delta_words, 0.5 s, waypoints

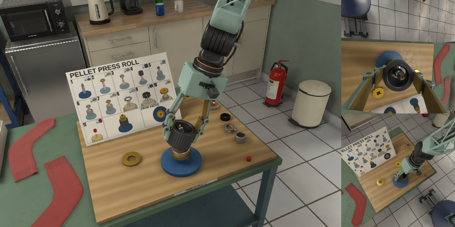R 5 573 700, -35 93 -8, -91 -36 -21, 88. Camera 719, -3 57 82, 100 5 0

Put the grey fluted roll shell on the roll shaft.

R left 2 down 11 near 2 tipaway 3 tipright 12 close 9
